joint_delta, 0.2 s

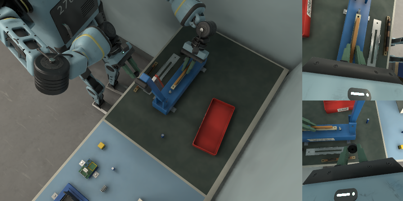R joints 104 21 -120 125 -142 88 -70, 428 -98 176, 69 -12 -71, 2 -98 18, 26. L joints 71 10 -57 36 -91 75 -83, 593 78 85, -5 -60 -80, -100 9 -1, 15. Torso joints 510. Base. Camera 773 -463 1055, -23 31 -92, 85 52 -4

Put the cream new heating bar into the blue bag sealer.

R500500500500500500500474 L501496504481505501484485 B500500500
